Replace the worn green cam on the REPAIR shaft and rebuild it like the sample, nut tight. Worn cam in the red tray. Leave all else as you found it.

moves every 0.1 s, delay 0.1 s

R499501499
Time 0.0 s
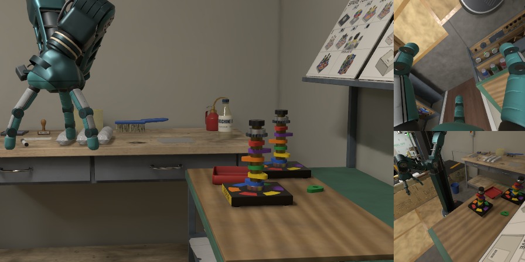C507 R437532482500600500588500547148t500416653i573542653m427542653e424502543

B504500498
B516500494
B531500488
R503501502 B544499482
B553499478
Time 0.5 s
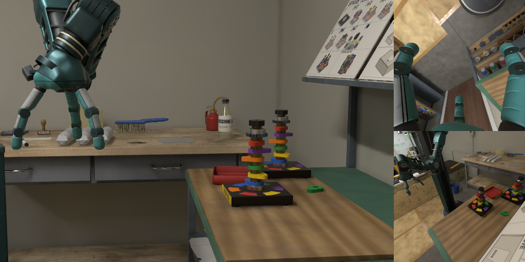C507 R441531484501600500589499545148t500416653i573542653m427542653e429502545

B557499478
R500501500 B557499478
B552499479
B543499483
R496501498 B531499488
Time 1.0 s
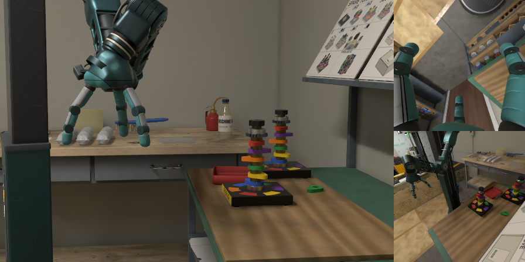C507 R462531493500600500593501537148t500416653i573542653m427542653e452502554

B516500495
hold
hold
hold
hold
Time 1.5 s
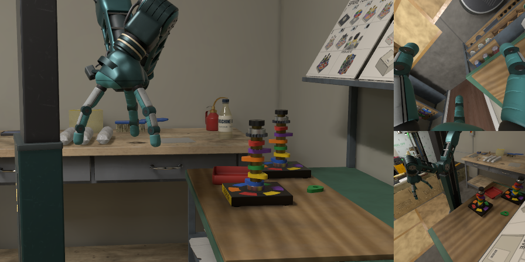C507 R465532494500600500593500536148t500416653i573542653m427542653e459502556

hold
hold
hold
hold
hold
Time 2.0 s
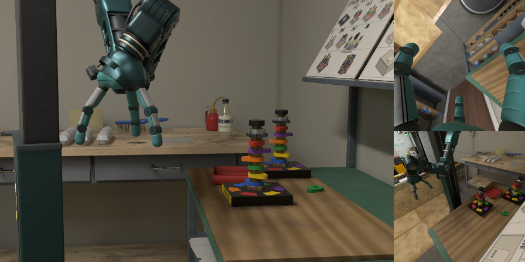C507 R466531495500600500593501536148t500416653i573542653m427542653e459503558

R497501499
R499503499
R500507500e504503498
R499512502e504509497
R498516503e504514497
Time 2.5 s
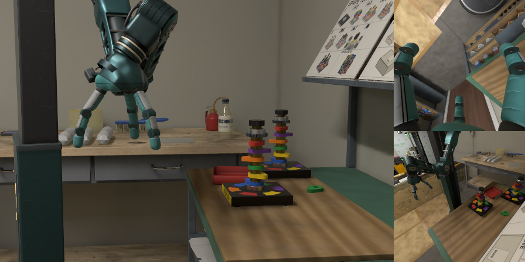C507 R465534494500600500593500536148t500416653i573542653m427542653e459504557

R497521502e503517498
R498526501e503519499
R498526500e503519499
R499522500e503518498
R499520501e504517497
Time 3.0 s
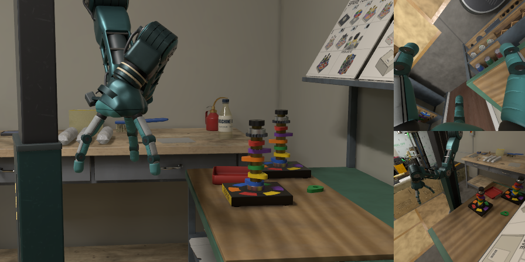C507 R465546495500600500593500536148t500416653i573542653m427542653e459515558

R499520501e504517497
R498521501e503518498
R498521501e503518498
R498522501e503518498
R498522501e503518498
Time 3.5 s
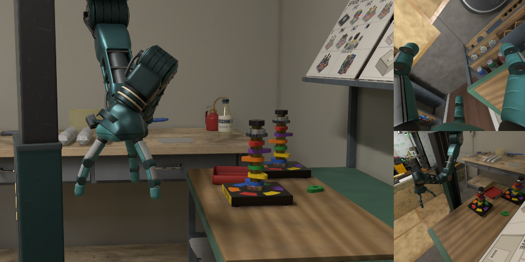C507 R465557495500600500593500536148t500416653i573542653m427542653e459527558

R499521501e503517498
R499520501e503517498
R498520501e503517498
R498520501e503517498
R498519501e503517497
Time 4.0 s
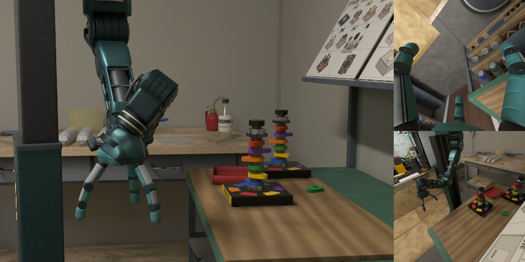C507 R465569495500600500593500536148t500416653i573542653m427542653e459538558

R499520501e503518497
R499519501e504518497
R499515501e504515496
R498508501e504508497
R498503501
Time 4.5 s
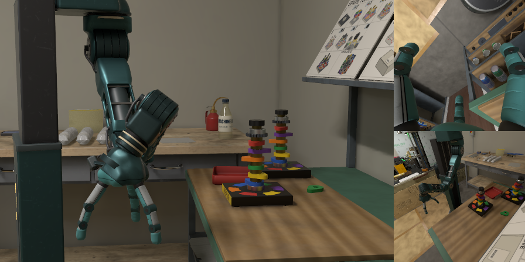C507 R465578495500600500593500536148t500416653i573542653m427542653e459549557

hold
hold
hold
hold
R504498499499498500500t500504500i497498500m503498500
R510495498499497499500t500509500i492495500m508495500
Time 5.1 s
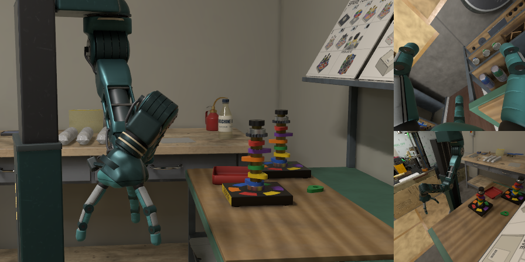C507 R465578495500600500593500536148t500416653i573542653m427542653e459550557

R512494497499497499500t500512500i490494500m510494500
R513494497498497499500t500510500i491495500m509495500
R518491496498495499500t500507500i491495500m509495500
R526488496497493499500t500505500i491495500m509495500
R539483496496490498500t500505500i491495500m509495500
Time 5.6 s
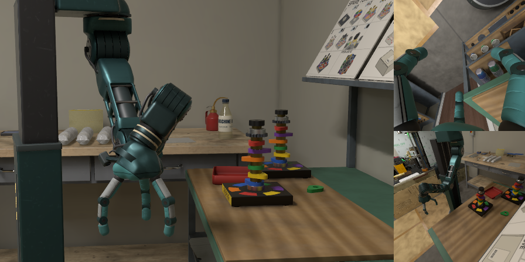C507 R474574492501600497590500544120t500431653i559534653m441534653e463547556

R550477498496487498500t500506500i491495500m509495500
R556476501496485498500t500507500i490495500m509495500
R556477505496485497500t500508500i490494500m510494500
R556478510496485497500t500508500i490494500m510494500
R556479515496485497500t500508500i490494500m510494500
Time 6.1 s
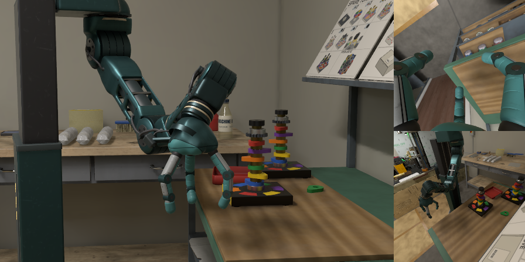C507 R504562492506599490576501565091t500441653i544526653m455526653e477539556

R555481519497485498500t500508500i490494500m510494500
R555483522497485498500t500508500i495497500m505497500
R554485526497485498500t500511500i496498500m505497500
R552487530498485498500t500512500
R550488534499485499500t500510498i485491496m515491496
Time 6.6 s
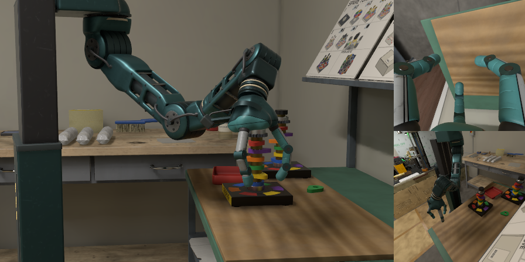C507 R535552503512598488555504584066t500455653i534520653m466520653e492531562

R548490538499485499500t500502500i499499500m501500500
R545493542499485499500t500501500i502501500
R543496544499485499500
R540498547499485500500m497502500
R537500549500485500500
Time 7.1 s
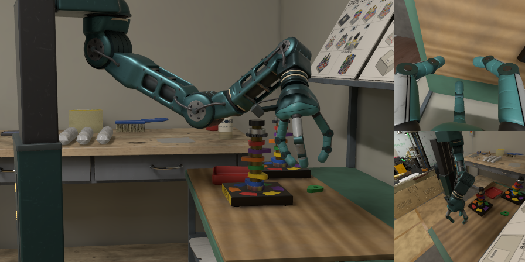C507 R562548524516598490529505596058t500462652i532518652m468518653e505525574

R534502552500485500500
R531505554500485501500
R527508556500485502500
R524510557501485502500
R520512558501485502500
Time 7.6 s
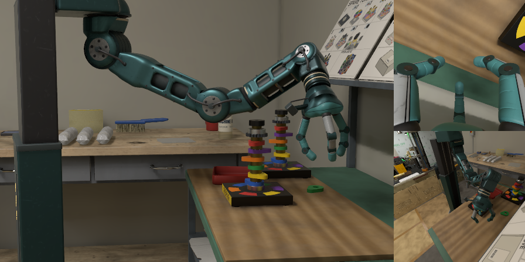C507 R581551553515599495500505600059t500462652i533519652m467519652e513523590

R516514559500485503500
R512517559500485503500
R508519559501486503500
R504521559501486504500
R501522559500486504500
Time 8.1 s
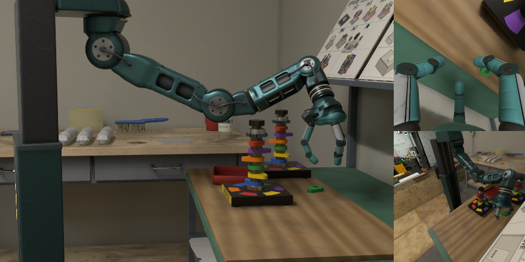C507 R589560585510600499473504596059t500462652i533519652m467519652e515525606

R496523556500486504500
R493523549500488504500
R493516533500492503500
R494509517500495502500
R495505508501497501500
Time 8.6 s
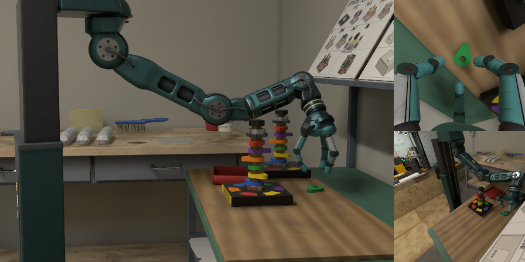C507 R589570611502600499453502588059t500462652i533519652m467519652e513529619

R495505507501498501500
R495505510500497501500
R495505512500497501500
R496504509
hold
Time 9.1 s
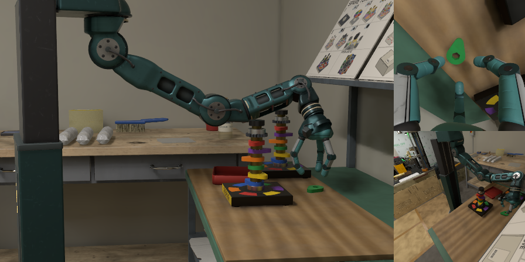C507 R587573616500600500448500586059t500462652i533519652m467519652e512530622

hold
hold
R497513499
R497526500t500506498i493496498m507496498
R497527501t500502500i498499500m502499500
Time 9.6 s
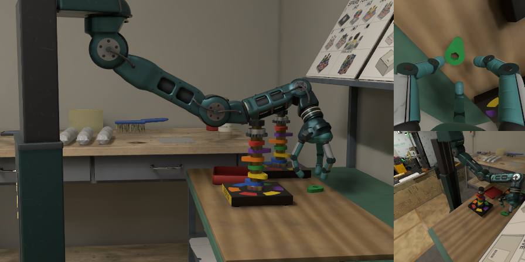C507 R587578616500600500448500586059t500462652i533519652m468519652e512530622

R497521501t500508499i491495498m509495498
R497512501t500519494i477487490m523487490
Rt500526490i467481482m533481482
Rt500495503i508505503m492505503
Rt500481508
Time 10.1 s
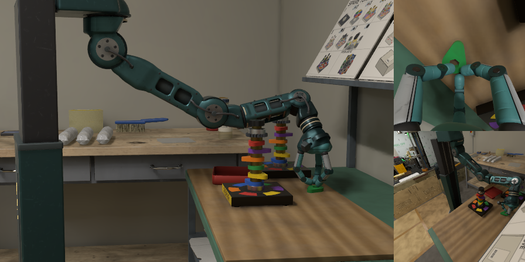C507 R587584616501600500449501586002t500487644i507504642m494504642e511532622

Rt500471511
Rt500473508i517510506
Rt500475507i507504502
R497509496t500476505i502501500
R497505496t500473504i501501500m498501500
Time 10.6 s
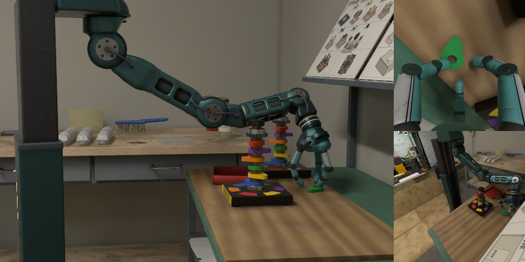C507 R587582618502600499448501586049t500471651i531518653m471517652e511532623

R497498495t500475503m498501500
R498486496t500480502m498501500
R498480499t500493501
R497493501t500512499
R496513501t500499498i498499500m502499500
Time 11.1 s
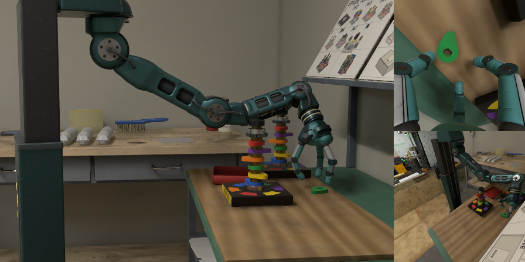C507 R588577616500600500449500586069t500445654i532518653m468518652e511531622

R497522500t500502498
R498519500t500504499
R497512500t500512500
Rt500512501
Rt500512500
